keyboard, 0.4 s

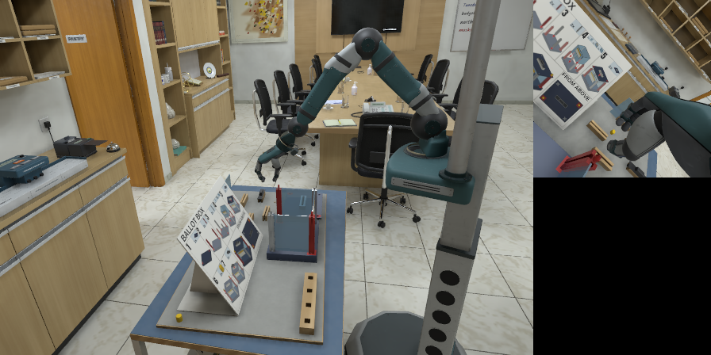R -17 571 1260, -1 100 5, -99 -1 12, 29, tips 15 25 124, 21 69 126, 4 68 126. Base. Camera 807, -2 41 91, 100 4 0

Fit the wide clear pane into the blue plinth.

> a74 w52 i2 e1 l1
